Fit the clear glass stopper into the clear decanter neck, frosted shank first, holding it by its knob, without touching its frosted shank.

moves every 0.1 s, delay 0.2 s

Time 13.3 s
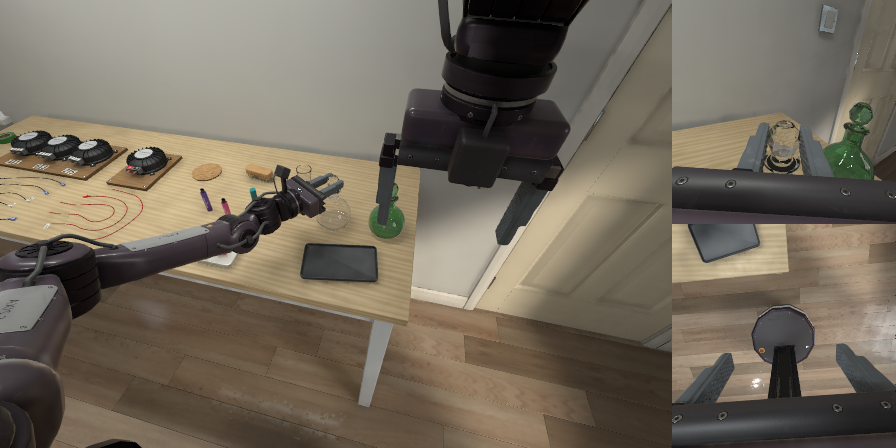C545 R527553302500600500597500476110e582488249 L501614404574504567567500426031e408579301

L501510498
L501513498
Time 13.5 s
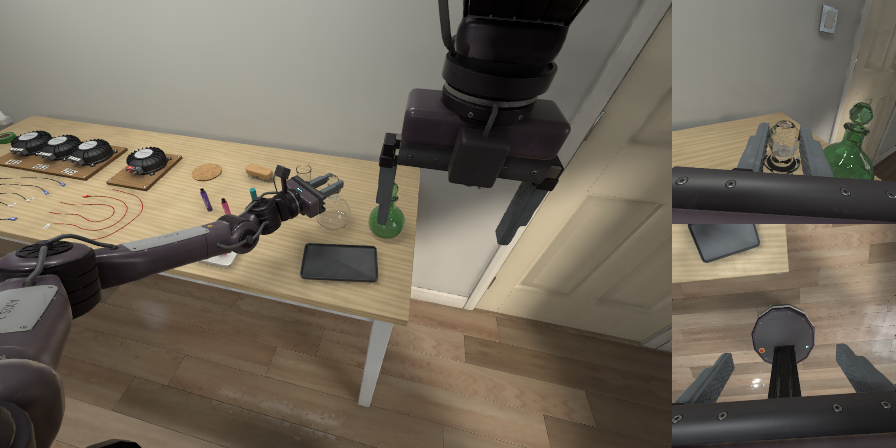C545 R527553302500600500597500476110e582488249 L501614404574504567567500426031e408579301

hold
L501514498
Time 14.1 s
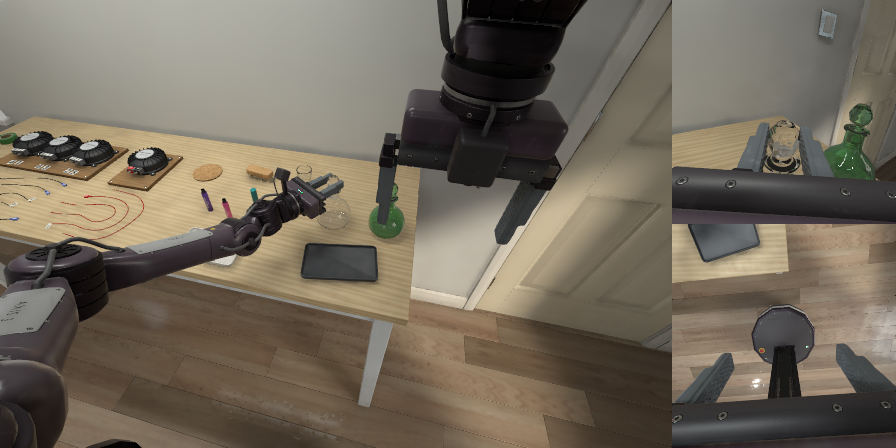C545 R527553302500600500597500476110e582488251 L501614405574501567567500426031e409580302

L501500498
L500496498
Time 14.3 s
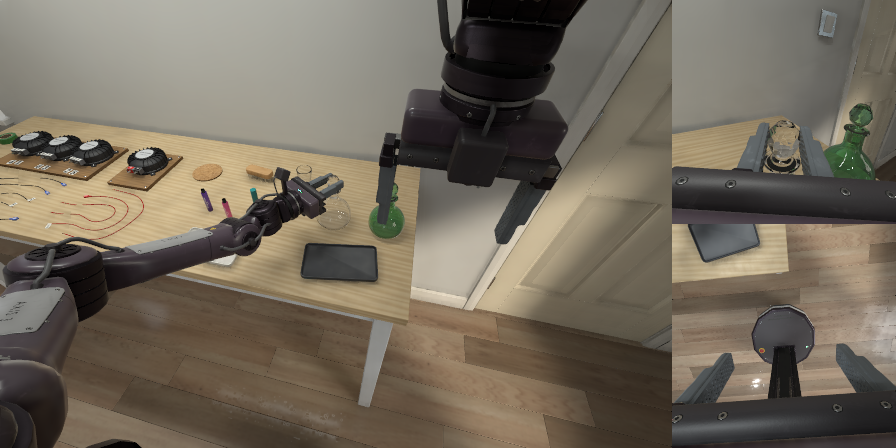C545 R527554302500600500597500476110e582488250 L501614405574502567567500426031e409580302

L500495497
hold
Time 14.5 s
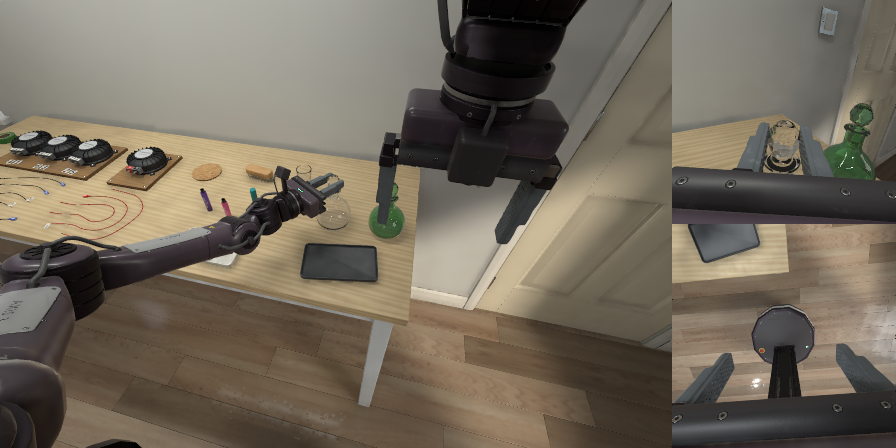C545 R527553302500600500597500476110e582488249 L501614404574504567567500426031e408579301

hold
hold
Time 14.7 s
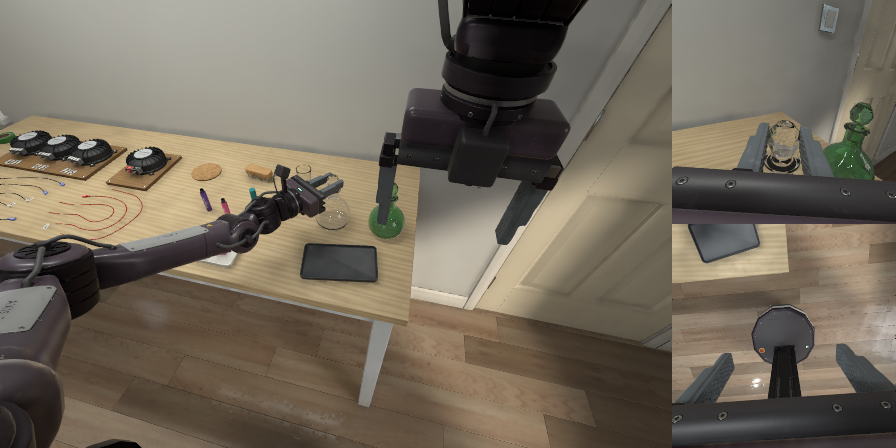C545 R527553302500600500597500476110e582487249 L501613403574505567567500426031e407578300

hold
L501498499
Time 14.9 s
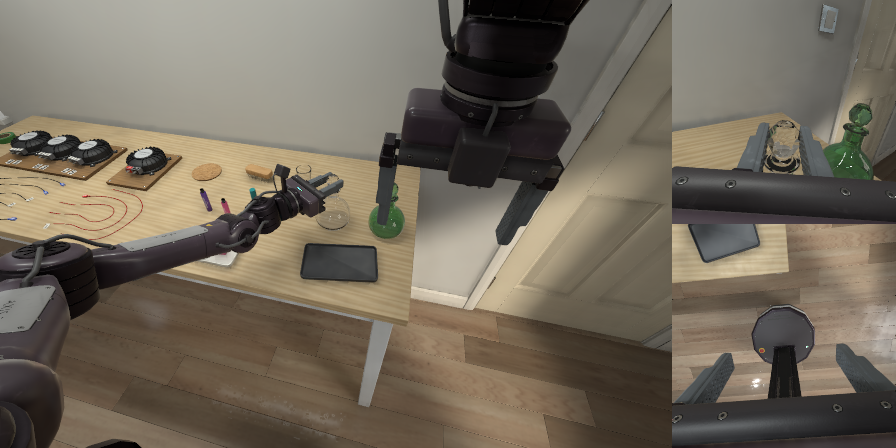C545 R527553302500600500597500476110e582487249 L501613404574505567567500426031e407578301

L501501499
L501503498500500500529
hold
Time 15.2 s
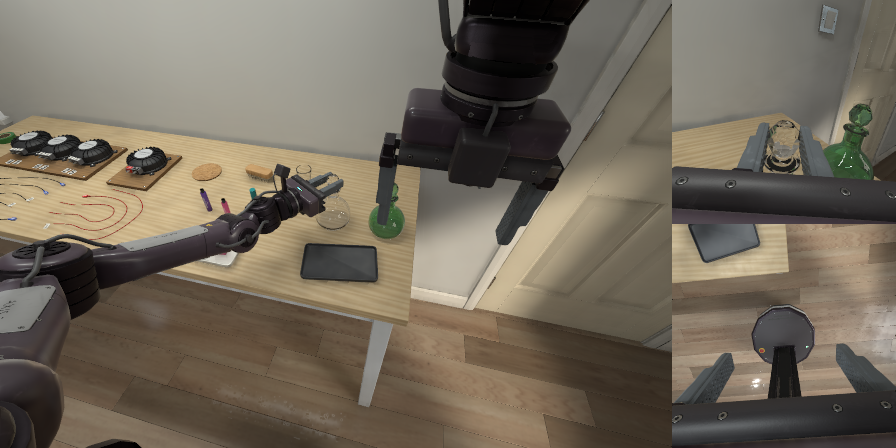C545 R527553302500600500597500476110e582487249 L501613404574504567567500426031e408579301

hold
L501501498500500500500
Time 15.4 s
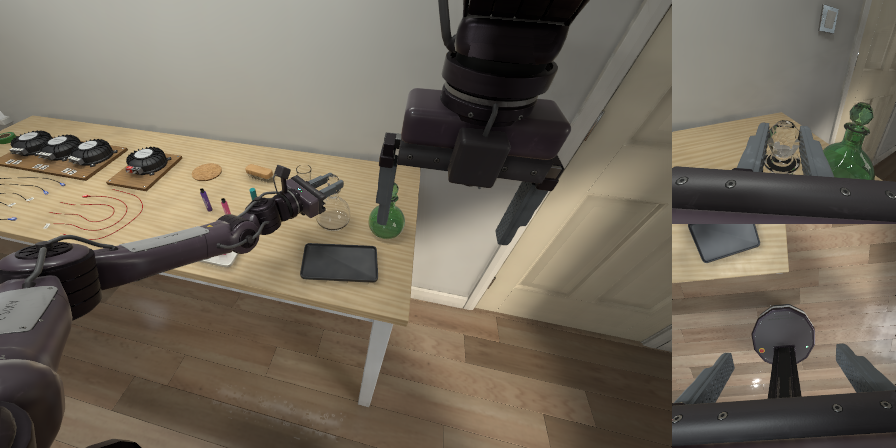C545 R527553302500600500597500476110e582488249 L501614404574504567567500426031e408579301

hold
hold
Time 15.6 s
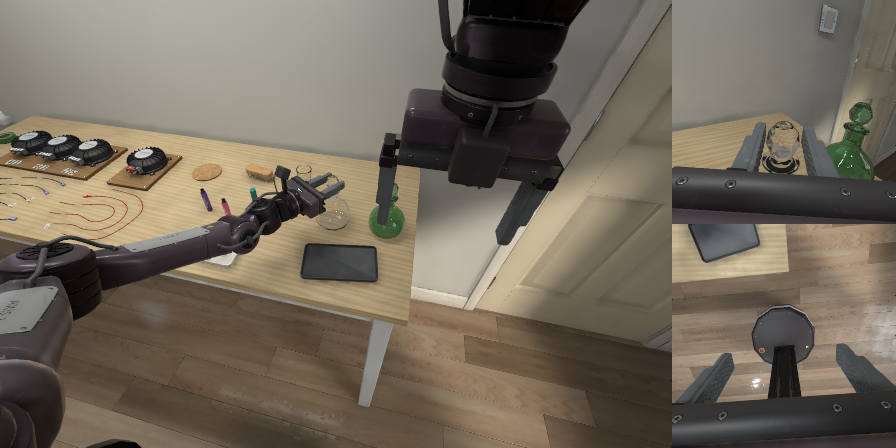C545 R527553302500600500597500476110e582488249 L501614404574504567567500426052e408579301

L499499498
L496498495
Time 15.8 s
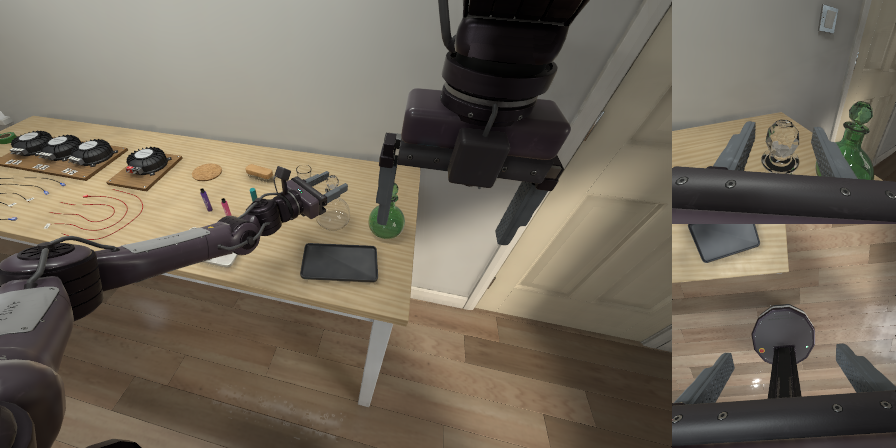C545 R527553302500600500597500476110e582488249 L501614404574504567567500426060e408579301

L491496490
L483491482
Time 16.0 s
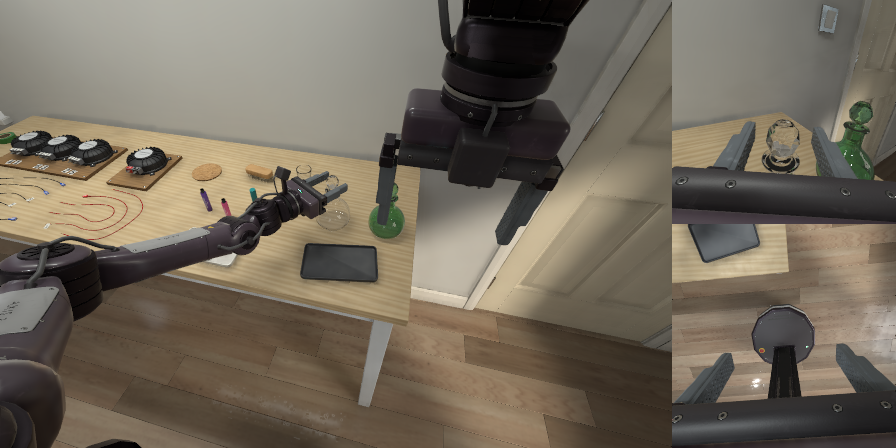C545 R527553302500600500597500476110e582488249 L500614403574504567567500426060e407579300

L476485477
L477477478e473482484
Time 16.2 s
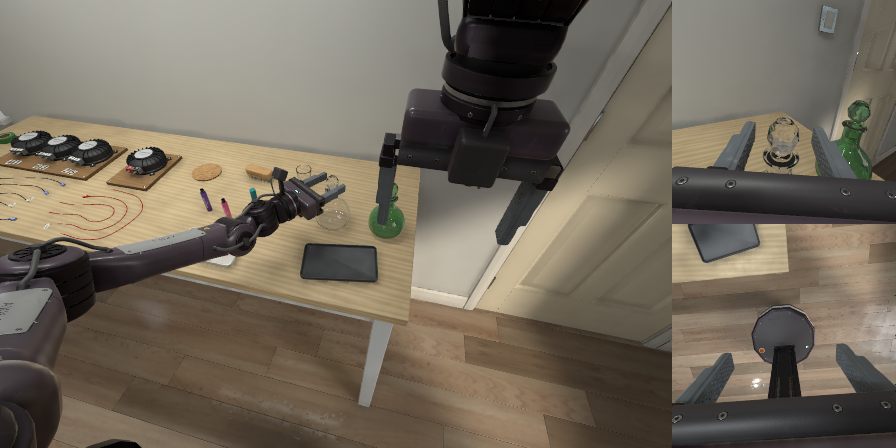C545 R527553302500600500597500476110e582488249 L497613401574504567567500426060e402577297

L481473481e477480486
L488477487
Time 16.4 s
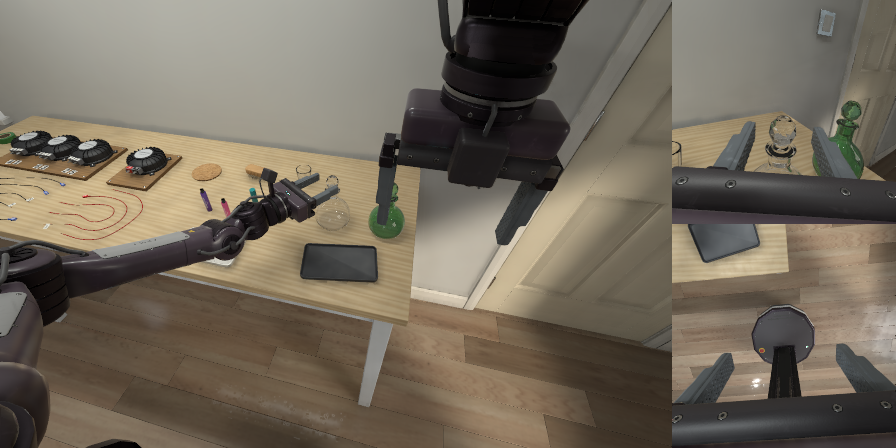C545 R527553302500600500597500476110e582488249 L492610396574504567567500426060e396573294

L495484493
L499492497
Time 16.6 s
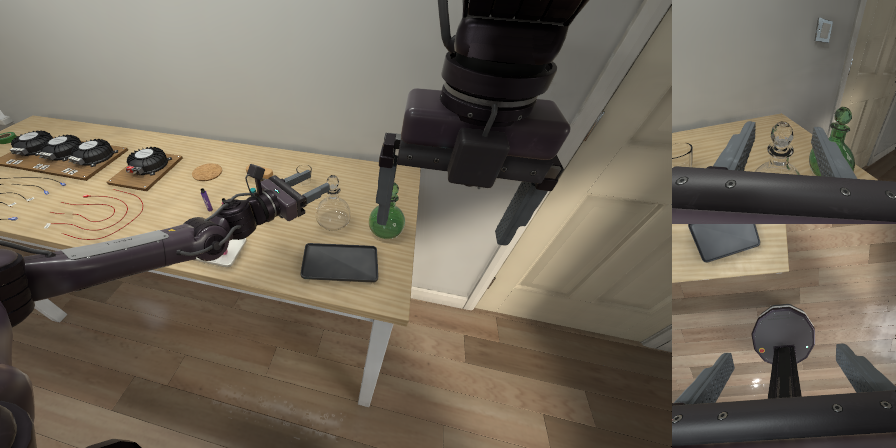C545 R527553302500600500597500476110e582488249 L488604392574504567567500426060e392570291

L500497498
hold
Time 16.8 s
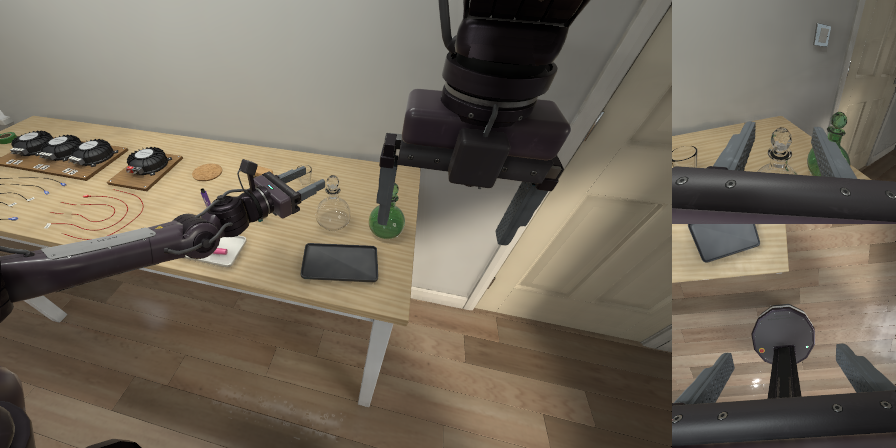C545 R527553302500600500597500476110e582488249 L487601391574504567567500426060e391569290

hold
hold
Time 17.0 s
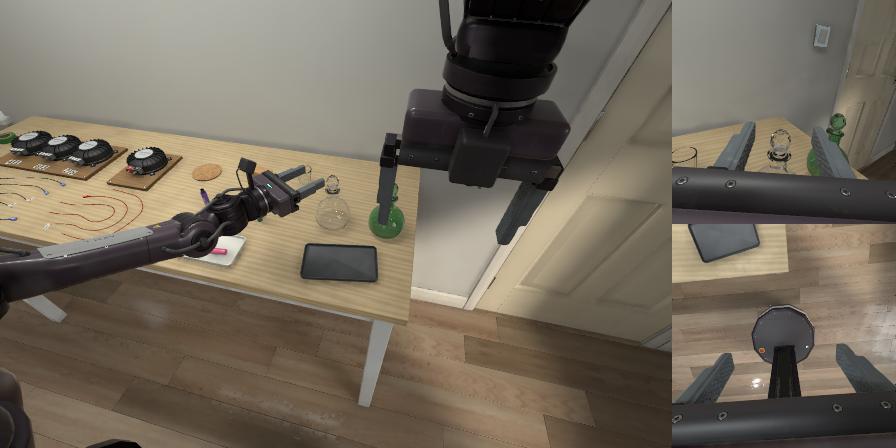C545 R527553302500600500597500476110e582488249 L487601391574504567567500426060e390569290

hold
L501499499
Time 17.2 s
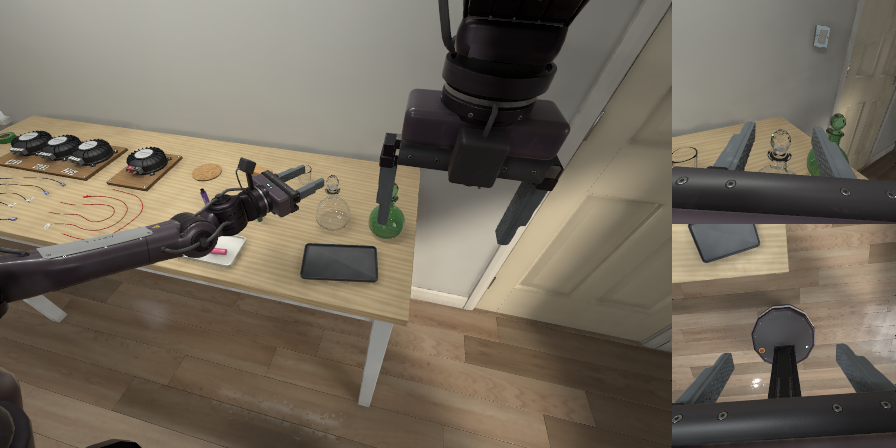C545 R527553302500600500597500476110e582488249 L487601391574504567567500426060e390569290

hold
hold
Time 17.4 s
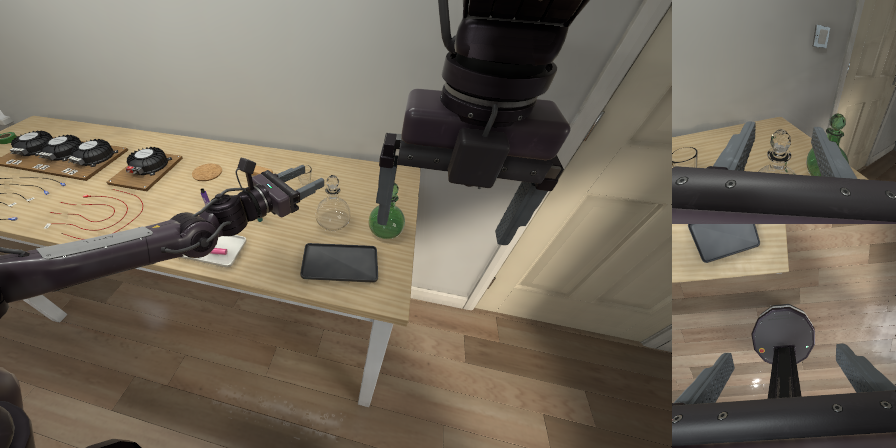C545 R527553302500600500597500476110e582488249 L487601391574504567567500426060e390569290

hold
hold
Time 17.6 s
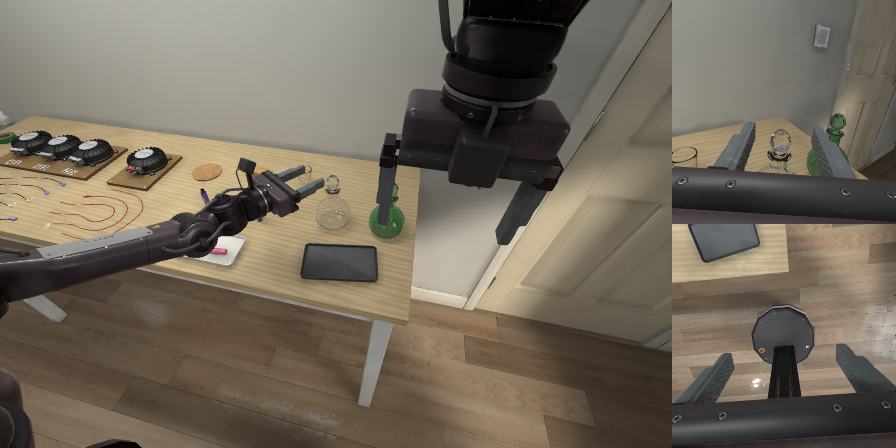C545 R527553302500600500597500476110e582488249 L487601391574504567567500426060e390569290

hold
hold
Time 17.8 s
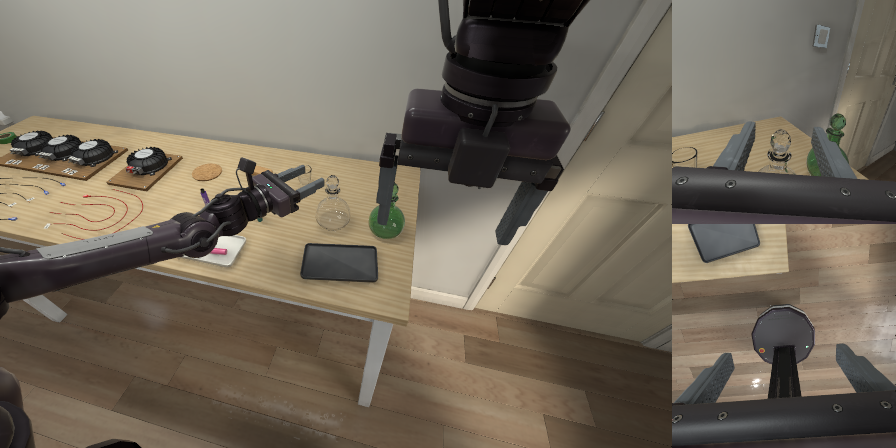C545 R527553302500600500597500476110e582488249 L487601391574504567567500426060e391569290

hold
hold
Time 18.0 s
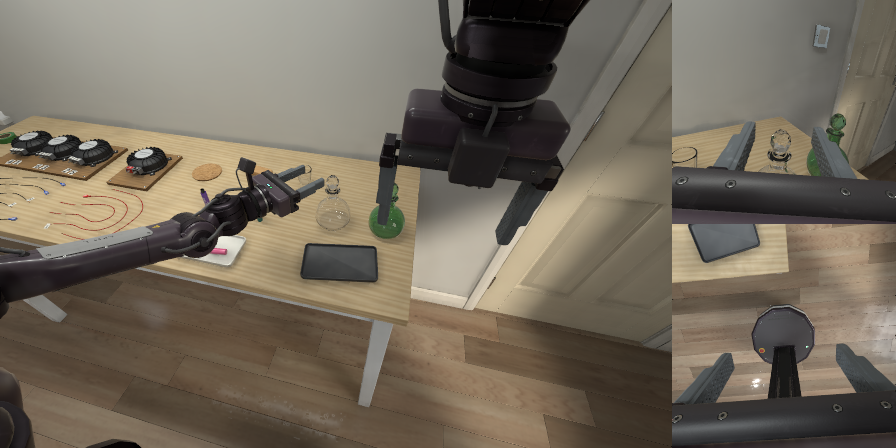C545 R527553302500600500597500476110e582488249 L487601391574504567567500426060e391569290

done
